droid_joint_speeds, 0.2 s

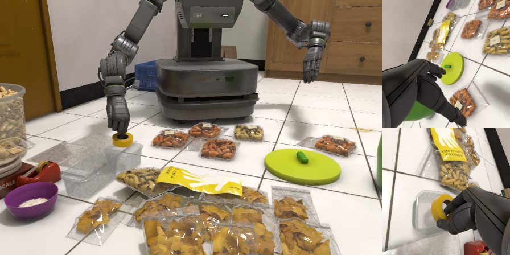R joints 16 32 -6 73 36 -64 -22, 518 -403 101, -18 -16 -97, 95 24 -21, 1, tips 14 29 104, 14 49 106, 5 38 53, -9 36 47, -18 35 43. L joints -17 53 6 122 62 -60 -37, 407 311 231, 18 14 -97, -62 79 -1, 81, tips 13 10 103, 18 -89 104, 3 -90 105, -10 -90 102, -24 -88 86. Torso joints 106. Camera 1429 -384 428, -92 21 -32, 22 98 0

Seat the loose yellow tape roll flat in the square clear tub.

[-0.02, -0.09, -0.02, -0.25, 0.01, 0.27, -0.12, 1.00, 0.000, 0.000, 0.000, 0.000, 0.000, 0.000, 0.000, 0.000, 0.000, 0.000, 0.000, 0.000, 0.000, 0.000, 0.000, 0.00, 0.00, 0.00, 0.00, 0.00, 0.00, 0.00, 0.00, 0.000, 0.000, 0.000, 0.000, 0.000, 0.000, 0.000, 0.000, 0.000, 0.000, 0.000, 0.000, 0.000, 0.000, 0.000, 0.000]
